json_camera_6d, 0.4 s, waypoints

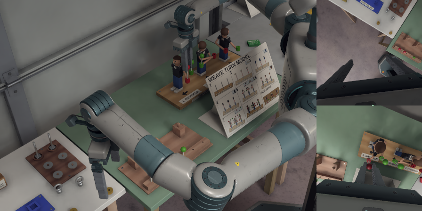R 129 -172 1980, 8 75 66, 61 -56 57, 20. L -139 201 1280, 5 76 65, 17 -65 74, 128. Base. Camera 1357, -5 -76 -65
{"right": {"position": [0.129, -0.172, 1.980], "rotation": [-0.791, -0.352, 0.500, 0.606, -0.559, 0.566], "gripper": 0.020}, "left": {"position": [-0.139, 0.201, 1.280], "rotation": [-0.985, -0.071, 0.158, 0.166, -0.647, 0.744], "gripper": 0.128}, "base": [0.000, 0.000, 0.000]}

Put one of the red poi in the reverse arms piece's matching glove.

{"right": {"position": [0.130, -0.161, 1.990], "rotation": [-0.792, -0.352, 0.500, 0.606, -0.559, 0.566], "gripper": 0.012}, "left": {"position": [-0.139, 0.202, 1.280], "rotation": [-0.985, -0.072, 0.157, 0.166, -0.647, 0.744], "gripper": 0.128}, "base": [0.000, 0.000, 0.000]}
